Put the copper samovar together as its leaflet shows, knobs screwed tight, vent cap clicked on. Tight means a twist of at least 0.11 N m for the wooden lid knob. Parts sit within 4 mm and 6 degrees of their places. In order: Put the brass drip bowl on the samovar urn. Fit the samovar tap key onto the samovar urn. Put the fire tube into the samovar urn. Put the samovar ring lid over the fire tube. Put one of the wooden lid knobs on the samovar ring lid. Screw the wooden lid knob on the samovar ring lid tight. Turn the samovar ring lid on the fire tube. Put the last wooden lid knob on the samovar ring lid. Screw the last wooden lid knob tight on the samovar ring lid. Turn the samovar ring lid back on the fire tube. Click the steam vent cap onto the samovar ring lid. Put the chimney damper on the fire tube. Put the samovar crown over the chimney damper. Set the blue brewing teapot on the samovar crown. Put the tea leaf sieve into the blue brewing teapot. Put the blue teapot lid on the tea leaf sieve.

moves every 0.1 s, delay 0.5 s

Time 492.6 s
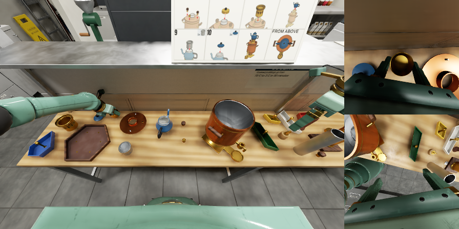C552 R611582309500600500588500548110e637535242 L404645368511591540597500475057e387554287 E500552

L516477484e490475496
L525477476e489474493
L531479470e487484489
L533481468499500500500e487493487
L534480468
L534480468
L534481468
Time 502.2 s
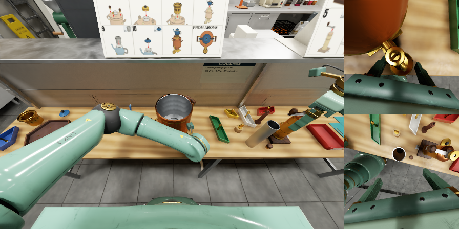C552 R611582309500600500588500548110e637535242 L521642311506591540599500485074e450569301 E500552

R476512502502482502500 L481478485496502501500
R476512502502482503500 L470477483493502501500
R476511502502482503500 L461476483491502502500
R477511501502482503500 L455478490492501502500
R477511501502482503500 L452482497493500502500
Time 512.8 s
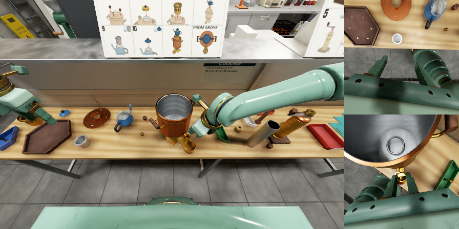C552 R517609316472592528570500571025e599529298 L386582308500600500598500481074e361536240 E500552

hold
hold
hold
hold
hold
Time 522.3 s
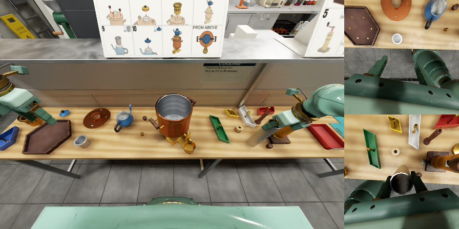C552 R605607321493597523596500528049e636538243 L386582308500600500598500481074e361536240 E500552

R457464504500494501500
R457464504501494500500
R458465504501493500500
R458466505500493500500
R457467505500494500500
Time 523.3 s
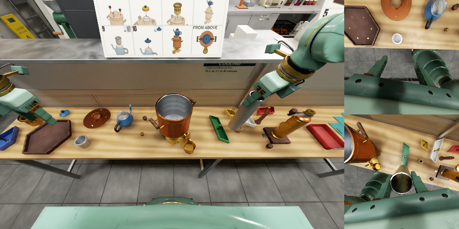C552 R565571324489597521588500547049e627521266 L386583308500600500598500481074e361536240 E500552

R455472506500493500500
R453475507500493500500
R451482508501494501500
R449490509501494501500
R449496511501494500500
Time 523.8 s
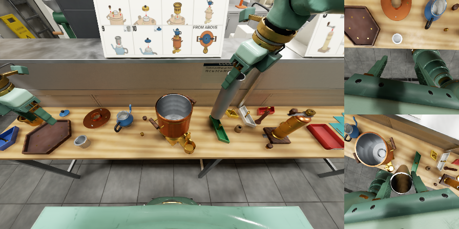C552 R540554326486597520582500557049e611505279 L386582308500600500598500481074e361536240 E500552

R453503511501495500500
R466513507501496501500
R481523504
R494529502
R500532500
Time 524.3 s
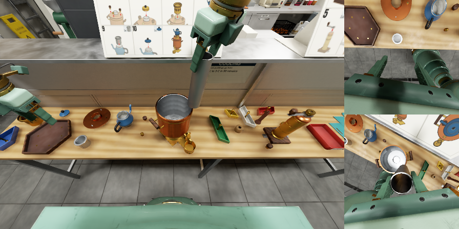C552 R514544330484597517574500567049e589497290 L386582308500600500598500481074e361536240 E500552

R502534499
R502532499
R501526499e499510505
R501519499
R501510499
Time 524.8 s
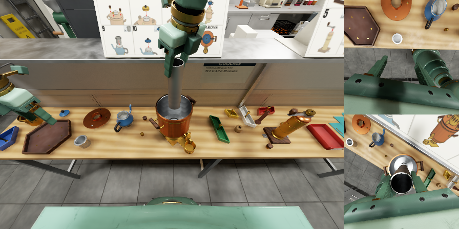C552 R498552333482597517570500571049e576501298 L386582308500600500598500481074e361536240 E500552

hold
hold
hold
hold
hold
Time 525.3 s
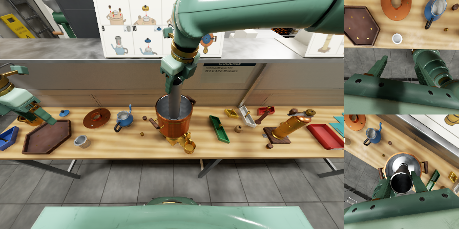C552 R498568333482597517570500571049e577508301 L386582308500600500598500481074e361536240 E500552

R500502499500499499500
R499506499
R499509499
R499509499
R500509499
R500509499
R499509500
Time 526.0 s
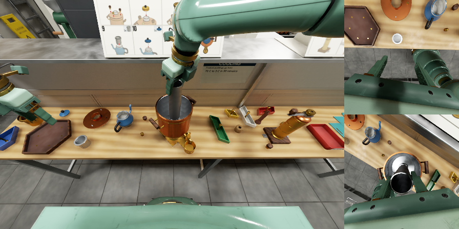C552 R498570333483597517570500572049e577509301 L386582308500600500598500481074e361536240 E500552

R499509499499500499500
R499509499
R499509499
R500508500
R501507499
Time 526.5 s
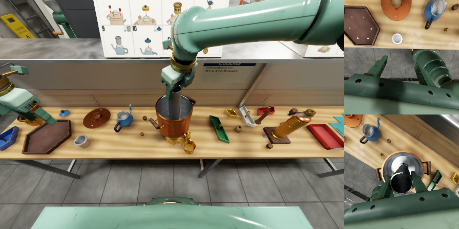C552 R498576333483597517570500572049e576512303 L386582308500600500598500481074e361536240 E500552

R500506499
R500506499
R500506499
R501506499
R501506499
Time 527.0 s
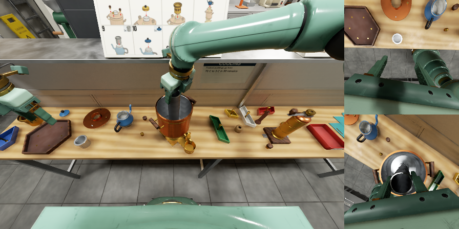C552 R497581333484597516570500572049e575514304 L386582308500600500598500481074e361536240 E500552

R500506499
R500505500
R500504500
hold
R500500499
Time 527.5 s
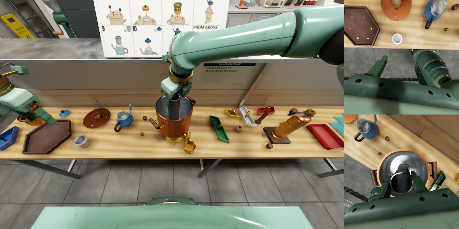C552 R497585333484597516570500572049e575517305 L386582308500600500598500481074e361536240 E500552

hold
hold
R501499499500500500517
hold
R500499499
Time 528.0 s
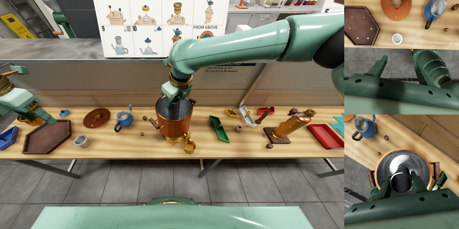C552 R497588333484597516570500572049e574519305 L386582308500600500598500481074e361536240 E500552

hold
hold
hold
hold
hold
R501500499
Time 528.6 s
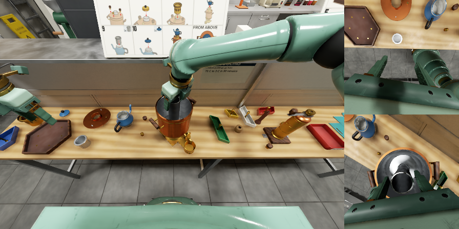C552 R497588333484597516570500572066e575519305 L386582308500600500598500481074e361536240 E500552

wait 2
R500500500
hold
R500498499 L500500501500499500515
R501491499 L500505505501498500500
R502483498 L499512511502497500500
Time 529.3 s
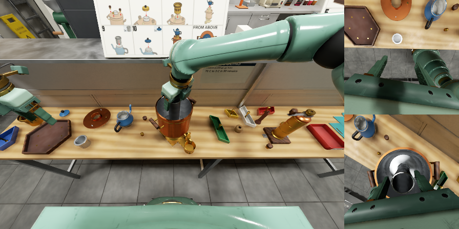C552 R497588333484597516570500572066e575519305 L386582308500600500598500481074e361536240 E500552

R502477498 L497522520503495499500
R503474497 L496531528505492499500
R507476497500501500500 L495536534506491500500
R514480495499502499500 L495537536507491500500
R529489493498504499500 L495538536507490500500
R543498490498507498500 L494538536507490500500e508506524
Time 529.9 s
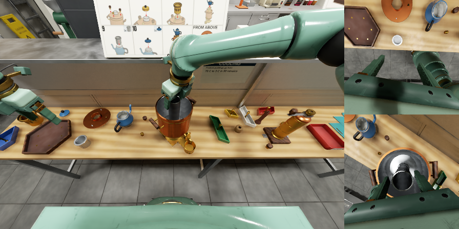C552 R498585333484597516570500572066e575517305 L386585310500600502599500483089e361537242 E500552

R552504488497508498500 L495537537507490501500
R554505488497508498500 L495537537508490501500
R555505488497508498500 L494539536508490501500
R555504487497508497500 L493538536507491501500
R555504487496508497500 L494536534507491502500
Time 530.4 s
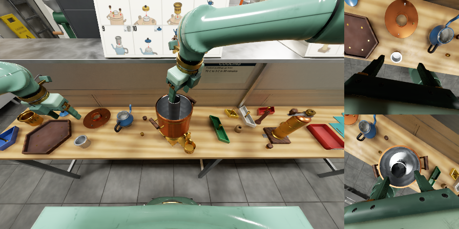C552 R505574331485598516572500569066e582510300 L383604328500599511600500500089e364540253 E500552

R555505487496509498500 L495532531506492502500
R555505487497509498500 L496523523505494501500
R556505487497508498500 L498516515504495501500
R555504487496508497500 L499507507
R555505487496509497500
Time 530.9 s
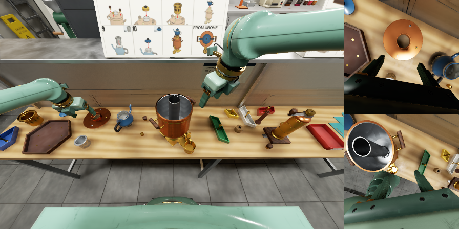C552 R534576325490599514582500558066e605511289 L379625348497598522598500518089e371547269 E500552

R554505487496509498500
R556505486496508498500
R555504487497508498500
R555505488497508498500
R553505488496508498500
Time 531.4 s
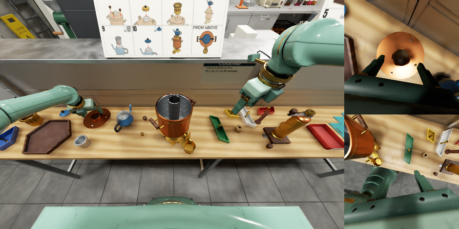C552 R563579319495599509590500544066e624518270 L377637359492596527596500528089e379554278 E500552

R547504489496508498500
R537503491497506498500
R525502494498504499500
R513501497
hold
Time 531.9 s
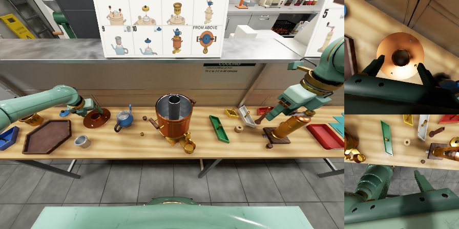C552 R595581313498600503596501529066e635531248 L377636359492596528596500528089e378554278 E500552

hold
hold
hold
hold
hold
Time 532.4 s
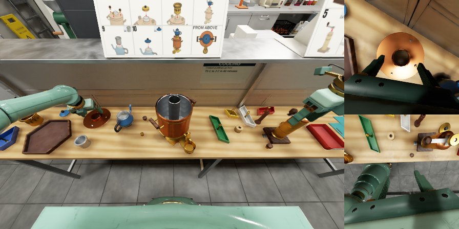C552 R610582310499600500598501521066e636535242 L377636359492596528596500528089e378554278 E500552

L499506501
L498513503
L499516503
L499516503
L499515502
L499512502
hold
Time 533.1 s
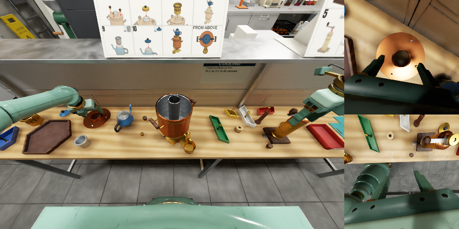C552 R610583310500600500598500521066e637535243 L377638360492596528596500528089e379555278 E500552

L500501500
hold
hold
L499500500500500500460
L499500500500500500460
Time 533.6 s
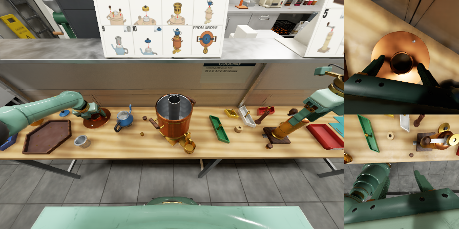C552 R610583310500600500598500521066e637535242 L377646361492596528596500528089e384561281 E500552

L500499500500500500460
L501499499500500500490
L501499499500500500490
L500499500500500500490
hold
hold
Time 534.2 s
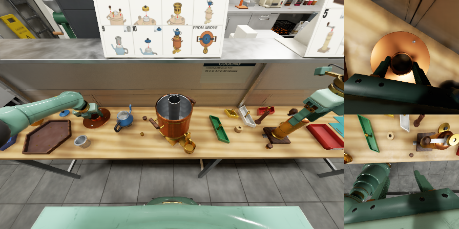C552 R610583310500600500598500521066e637535242 L376646361492596528596500528059e384561281 E500552

hold
hold
hold
L500491500
L502482499e492486497
L509472495501502500500
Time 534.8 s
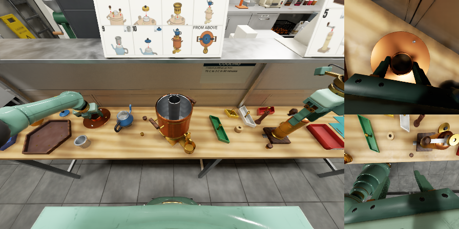C552 R610583310500600500598500521066e637535242 L377646361492596528596500528059e384561281 E500552

L518467490500505500500
L527464487500507500500
L534462485500508500500
L536461484500509499500
L536462484499509499500
L537461484499509499500
L537461484500509500500
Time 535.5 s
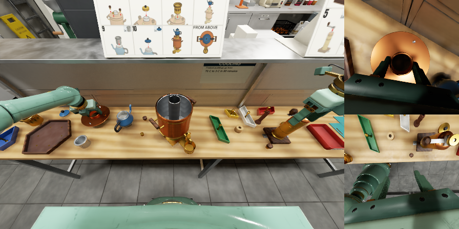C552 R610582310500600500598500521066e637535242 L381636359493596528597500525059e378554278 E500552

L538463484500509500500
L541465486500509500500e502485504
L543467489500508500500e506485510
L545469490499508499500e509486514
L547471491499509499500
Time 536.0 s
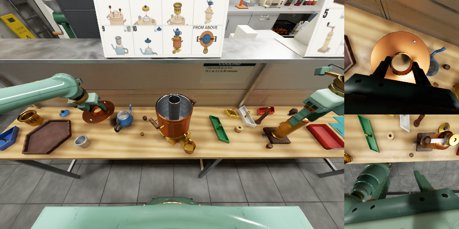C552 R610582310500600500598500521066e637535242 L399616351498596529600500509059e372544271 E500552

L548471492500509500500
L549471492500509500500
L548472491500508500500
L547472491500508499500
L547472492500509499500
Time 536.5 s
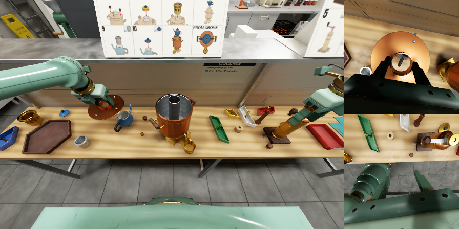C552 R610582310500600500598500521066e637535242 L421598344502596529600500494059e373537274 E500552

L546473492500509500500
L547473492500508500500
L548475492500508499500
L549478492501509499500
L551486493501509500500
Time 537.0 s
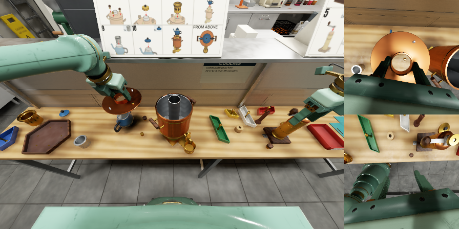C552 R610582310500600500598500521066e637535242 L447584340506596528598500478059e383529284 E500552

L552494494500509500500
L550500496500509499500
L545504497500508499500
L534505497501506499500
L522503498501504499500
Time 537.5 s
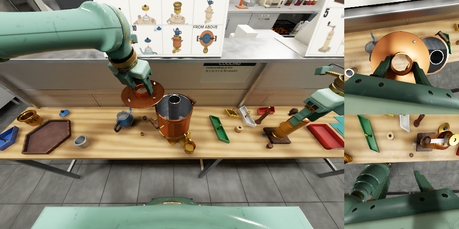C552 R610582310500600500598500521066e637535242 L473571336511596527593500463059e399519295 E500552

L510501499
hold
L499499500500500500500
hold
hold
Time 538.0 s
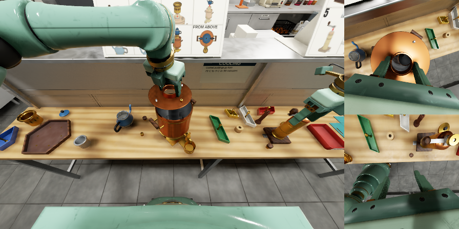C552 R610582309500600500598500521066e636535242 L497571334514596525586500449059e419518303 E500552

hold
hold
hold
L499503499
L499507499
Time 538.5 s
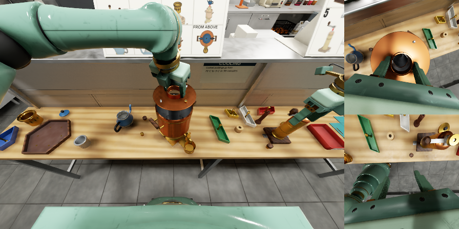C552 R610582310500600500598500521066e636535242 L500572334515596525585500448059e421519304 E500552

L499510500
L500510500
L500511499
L500511499
L499512499
L499511499
L500512499
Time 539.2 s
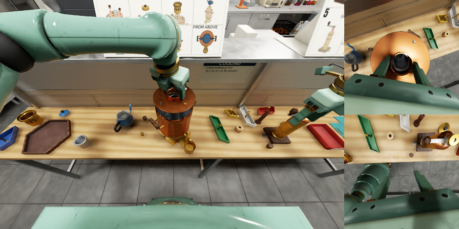C552 R610582310500600500598500521066e636535242 L500576334515596525585500448059e421521304 E500552

L500511499
L500511499
L499509499
L500505499
hold
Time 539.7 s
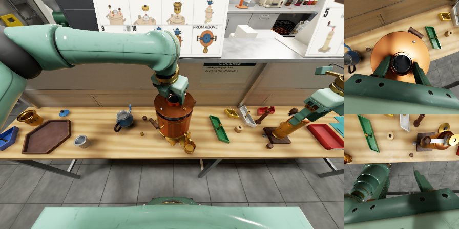C552 R610582310500600500598500521066e636535242 L500583334515596525585500448059e421526305 E500552

hold
hold
L499500499500500500516
hold
hold
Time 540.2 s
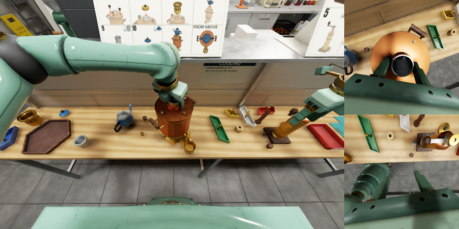C552 R610582310500600500598500521066e636535242 L500588334515596525585500448059e421528306 E500552

hold
hold
hold
L499492499
L499484497
L498479496
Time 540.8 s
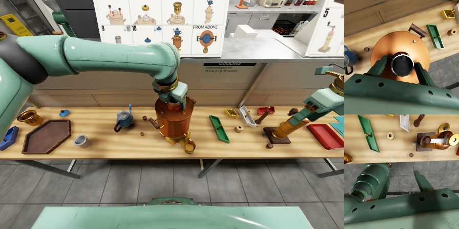C552 R610582310500600500598500521066e636535242 L500588334515596525585500448075e421528306 E500552

L495479493500501500500
L485485485499504501500
L476493477498507502500
L468499471497509502500
L462503468496510502500
L459510472496509503500
L458518477496508504500
